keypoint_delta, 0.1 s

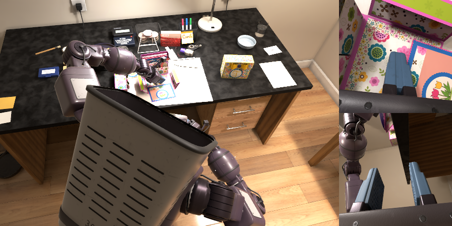R 100 1090 763, -74 0 67, 0 100 0, 40. L -2 1071 1035, 57 78 26, 42 0 -91, 0. Camera 1843, 3 80 60, 100 -4 0

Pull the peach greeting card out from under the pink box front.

R500500500 L502504492500500500500500500
